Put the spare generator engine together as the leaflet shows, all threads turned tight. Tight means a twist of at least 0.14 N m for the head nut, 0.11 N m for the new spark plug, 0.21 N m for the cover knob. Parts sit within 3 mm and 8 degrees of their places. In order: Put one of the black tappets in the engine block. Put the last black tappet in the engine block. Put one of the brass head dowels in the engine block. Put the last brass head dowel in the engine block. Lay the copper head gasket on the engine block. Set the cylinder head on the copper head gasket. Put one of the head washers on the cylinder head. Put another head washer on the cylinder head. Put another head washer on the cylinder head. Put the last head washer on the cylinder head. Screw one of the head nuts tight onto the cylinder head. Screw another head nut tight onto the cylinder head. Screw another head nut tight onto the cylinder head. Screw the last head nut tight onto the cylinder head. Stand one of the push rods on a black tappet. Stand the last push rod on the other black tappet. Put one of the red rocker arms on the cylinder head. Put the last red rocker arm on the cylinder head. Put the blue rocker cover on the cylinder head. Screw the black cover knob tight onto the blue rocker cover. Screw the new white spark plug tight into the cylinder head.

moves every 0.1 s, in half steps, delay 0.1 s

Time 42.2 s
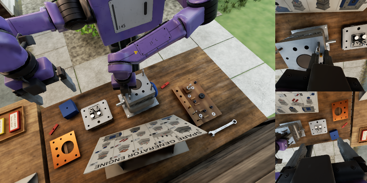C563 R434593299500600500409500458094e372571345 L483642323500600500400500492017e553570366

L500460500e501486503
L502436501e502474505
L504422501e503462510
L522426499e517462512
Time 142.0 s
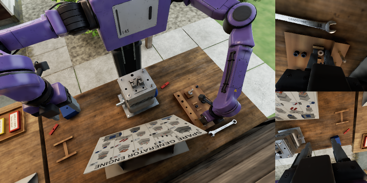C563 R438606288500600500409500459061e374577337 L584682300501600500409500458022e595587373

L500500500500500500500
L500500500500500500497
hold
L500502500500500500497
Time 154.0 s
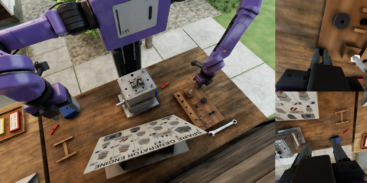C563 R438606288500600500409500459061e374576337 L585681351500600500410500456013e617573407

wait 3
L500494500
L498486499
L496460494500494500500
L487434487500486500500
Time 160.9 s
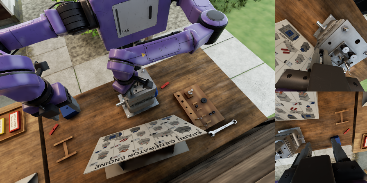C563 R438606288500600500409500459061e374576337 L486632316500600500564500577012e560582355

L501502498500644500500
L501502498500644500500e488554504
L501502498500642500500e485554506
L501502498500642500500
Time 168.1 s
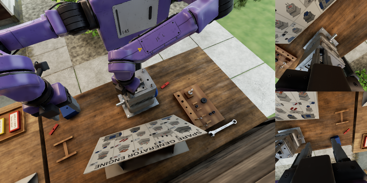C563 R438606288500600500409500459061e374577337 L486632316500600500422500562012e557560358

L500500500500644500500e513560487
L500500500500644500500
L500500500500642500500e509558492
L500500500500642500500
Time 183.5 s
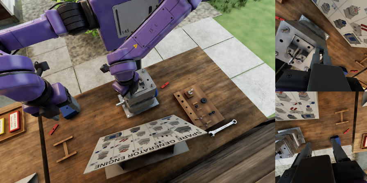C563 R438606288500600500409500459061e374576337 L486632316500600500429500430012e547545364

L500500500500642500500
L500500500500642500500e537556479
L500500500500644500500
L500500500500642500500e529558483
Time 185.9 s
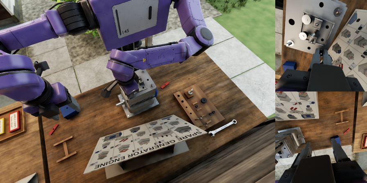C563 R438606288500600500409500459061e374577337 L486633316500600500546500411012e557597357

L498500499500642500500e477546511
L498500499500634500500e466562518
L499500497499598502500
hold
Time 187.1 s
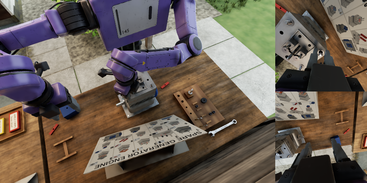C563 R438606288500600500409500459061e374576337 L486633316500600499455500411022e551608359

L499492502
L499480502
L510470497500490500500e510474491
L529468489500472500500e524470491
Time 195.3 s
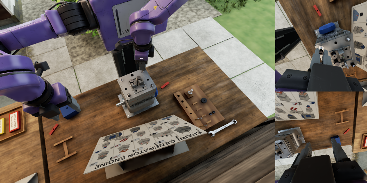C563 R438606288500600500409500459061e374577337 L502627349500600500487500401012e568530380

L500522500e481492500
L500520500e484494499
Le490496499
hold
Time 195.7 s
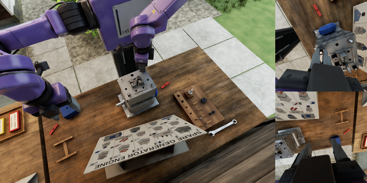C563 R438606288500600500409500459061e374576337 L502630349500600500487500401012e564529380

hold
hold
L500504500499546502500e492494504
L500504500499592502500
L500504500500630500500
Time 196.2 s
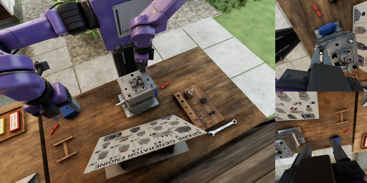C563 R438606288500600500409500459061e374576337 L502630349500600500483500401012e564528380

L500504500500640500500
L500504500500642500500e550560466
L500504500500642500500
L500504500500644500500e550572464
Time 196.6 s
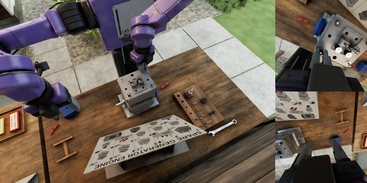C563 R438606288500600500409500459061e374576337 L502630349500600500419500441012e569533377

L500504500500644500500
L500504500500644500500e543576468
L500504500500642500500
L500504500500642500500e534578476
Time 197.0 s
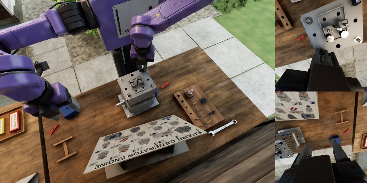C563 R438606288500600500409500459061e374576337 L502630349500600499402500520012e577544372

L500504500500644500500
L500504500500644500500e524576481
L500504500500644500500e521578482
L500504500500642500500
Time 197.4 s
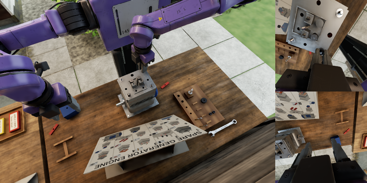C563 R438606288500600500409500459061e374577337 L502630349500600499448500586012e582556368

L500504500500642500500e515576486
L500504500500644500500
L500504500500644500500e508574490
L500504500500644500500e503570492
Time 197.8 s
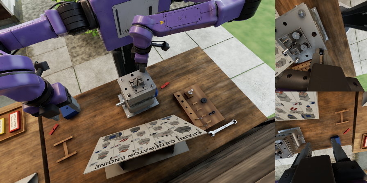C563 R438606288500600500409500459061e374576337 L502630349500600500528500596012e584568366

L500504500500642500500e503576492
L500504500500642500500
L500504500500644500500e495576496
L500504500500644500500
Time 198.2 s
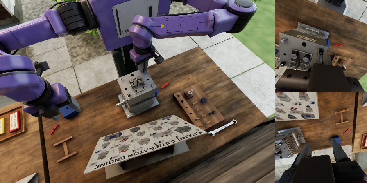C563 R438606288500600500409500459061e374576337 L502631349500600500590500544012e585579365

L500504500500644500500e489576501
L500504500499642502500
L500504500499642502500e488570504
L500504500500642500500e484570505
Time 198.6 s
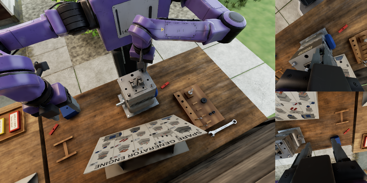C563 R438606288500600500409500459061e374576337 L502631349500600500593499463012e583590364

L498504499500644500500
L498504499500644500500e485550506
L498504499499644502500e492532506
L498504499500642500500
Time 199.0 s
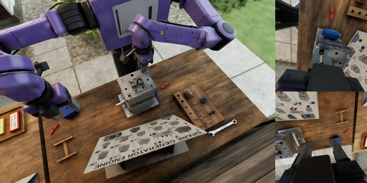C563 R438606288500600500409500459061e374576337 L502631349501600500536499407012e581600365

L500504500500634500500
L500504500502596501500
L500504500502552501500
hold
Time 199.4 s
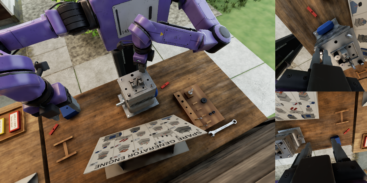C563 R438606288500600500409500459061e374576337 L502631349500600499462500408012e579604366

hold
L500504500500502500500
hold
hold
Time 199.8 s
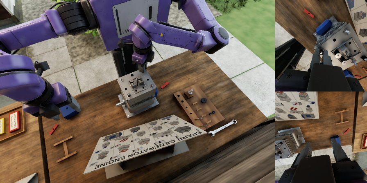C563 R438606288500600500409500459061e374576337 L502631349500600500454500411012e579605366

L500504500500500500510
hold
hold
hold
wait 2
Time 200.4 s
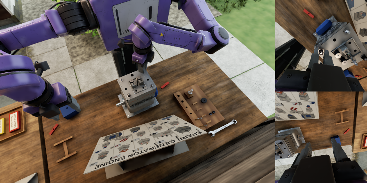C563 R438606288500600500409500459061e374576337 L502631349500600500454500411022e579605366

L500500500500474500500
L500500500500430500500e510478497
L500500500500388500500
L501500498500366500500
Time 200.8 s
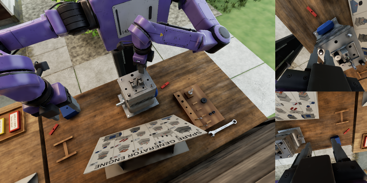C563 R438606288500600500409500459061e374576337 L502631349500600500474500403022e579604366

L501500498499358502500e523440495
L500502500499358502500e520440496
L502502501499356502500e515444499
L502502501500358500500
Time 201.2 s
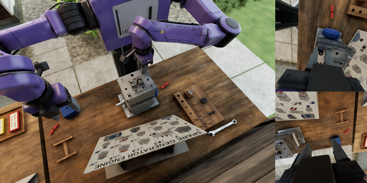C563 R438606288500600500409500459061e374577337 L502632349500600500553500415022e583595365

L500500500500356500500e509436499
L499500502500358500500
L500500500500356500500e504438501
L500498500500358500500
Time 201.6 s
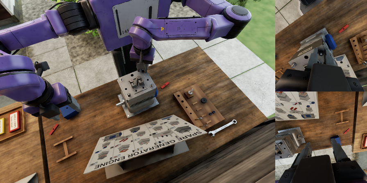C563 R438606288500600500409500459061e374577337 L502632349500600500599500483022e584584364

L500500500500356500500e501438504
L502500501500358500500
L500500500500356500500e497438508
L500498500500358500500
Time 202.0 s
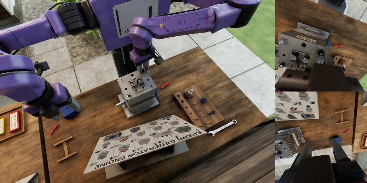C563 R438606288500600500409500459061e374577337 L502632349500600500579500562022e584572365

L500498500499358502500e490436511
L500500500500358500500
L502500501500356500500e485436514
L500500500500356500500
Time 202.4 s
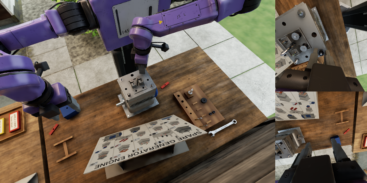C563 R438606288500600500409500459061e374576337 L502632349500600500507500600022e583561367

L500500500500356500500e479436518
L499500502499358502500
L500498500499358502500e471438522
L499498502500358500500
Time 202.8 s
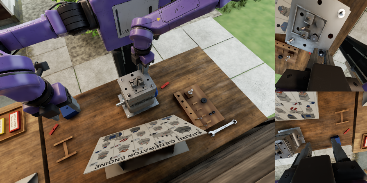C563 R438606288500600500409500459061e374577337 L502632349500600500430500572022e578549370

L500498500500356500500e462436525
L502500501500356500500
L500500500499356502500e455438533
L502500501499358502500
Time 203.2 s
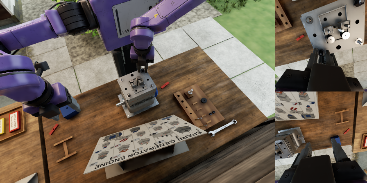C563 R438606288500600500409500459061e374576337 L502632349501600500400500496022e572538374

L500500500499358502500e445442536
L500500500500358500500
L500498500500382500500
L500498500500426500500e468476521
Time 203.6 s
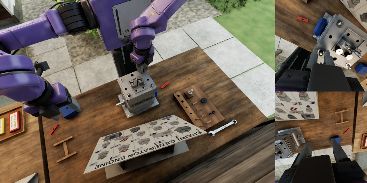C563 R438606288500600500409500459061e374576337 L502632349500600500436500423022e562528380

hold
hold
hold
hold
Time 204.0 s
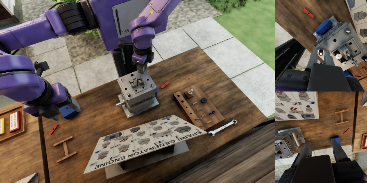C563 R438606288500600500409500459061e374576337 L502632349500600500455500411022e558524383

L500500500500502500478
hold
hold
hold
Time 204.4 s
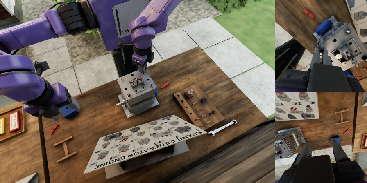C563 R438606288500600500409500459061e374576337 L502632349500600500454500411012e558525383

L500500500500506500500
L500500500500546500500
L500500500500592500500e543534473
L500500500500626500500
L500500500500638500500e562560460
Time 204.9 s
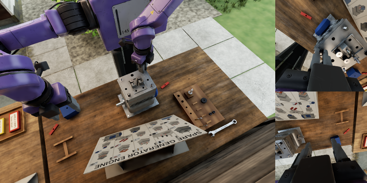C563 R438606288500600500409500459061e374576337 L502632349500600500436500423012e561527381

L500500500500642500500
L500500500500642500500e557570464
L500500500500644500500
L500500500500644500500e546572469
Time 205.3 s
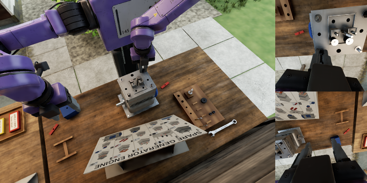C563 R438606288500600500409500459061e374577337 L502632349500600499400500494012e571536375

L500500500500644500500
L500500500500642500500e534572474
L500500500500642500500
L500500500500642500500e526572479
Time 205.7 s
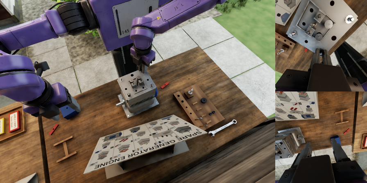C563 R438606288500600500409500459061e374576337 L502632349500600500429500571012e578548370

L500500500500642500500e521572482
L500500500500642500500
L500500500500644500500e513570486
L500500500500644500500
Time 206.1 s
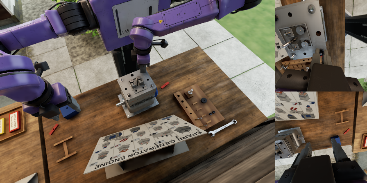C563 R438606288500600500409500459061e374577337 L502632349500600500505500600012e583560367

L500500500500644500500e510572489
L500500500500642500500
L500500500500642500500e503568492
L500500500500642500500
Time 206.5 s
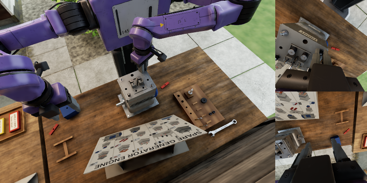C563 R438606288500600500409500459061e374577337 L502632349500600500578500563012e584571365

Re501502498 L500500500499644502500e499572496
L500500500499644502500
L500500500499644502500e494574500
L500500500500642500500
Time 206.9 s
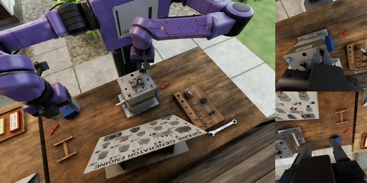C563 R438606288500600500409500459061e374577336 L502632349500600500599500485012e584582364

L500500500500642500500e489570502
L500500500500642500500
L500500500500644500500e484568505
L500500500500644500500
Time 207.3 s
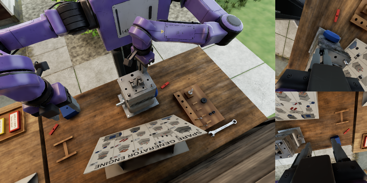C563 R438606288500600500409500459061e374576337 L502632349500600500555500417012e583594365

L500500500500644500500e480566508
L500500500500636500500
L500500500499596502500
L500500500499552502500
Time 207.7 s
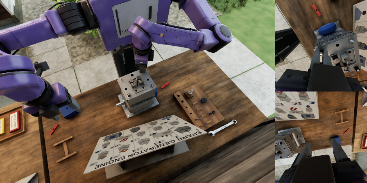C563 R438606288500600500409500459061e374577337 L502632349501600500475500403012e580604366

hold
hold
hold
L500500500500498500510
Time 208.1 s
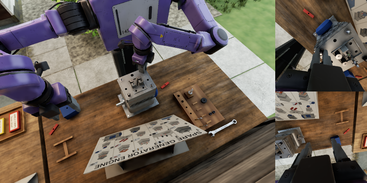C563 R438606288500600500409500459061e374577337 L502632349500600500454500411012e579607366

hold
L500500500500492500500
L500500500500454500500
L500500500500410500500e515466494
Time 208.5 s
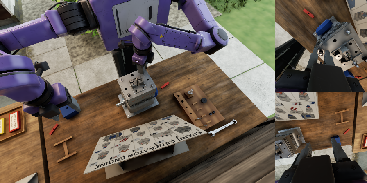C563 R438606288500600500409500459061e374577337 L502632349500600500455500411022e579606366

L500500500500374500500
L500500500499360502500e519444494
L500498500499358502500
L500498500499358502500e514442496
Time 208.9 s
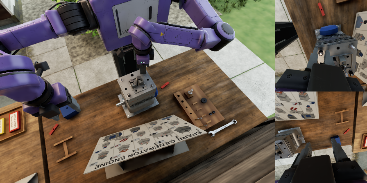C563 R438606288500600500409500459061e374577337 L502632349500600500514500401022e581599365

L500498500500356500500
L499500502500356500500e511436498
L502500501500356500500
L500500500500358500500e506440500
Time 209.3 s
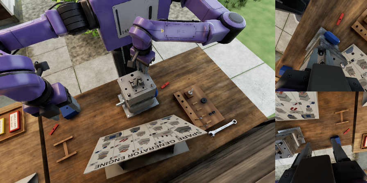C563 R438606288500600500409500459061e374577337 L502632349500600500583500445022e584588364

L500498500500358500500
L500500500499358502500e499436504
L502500501499356502500e502438507
L502500501499356502500
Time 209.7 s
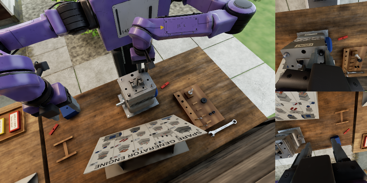C563 R438606288500600500409500459061e374576337 L502632349500600500597500524022e584577365

L500498500502356501500e493434508
L500500500502358501500
L500498500500358500500e486436510
L500498500500358500500
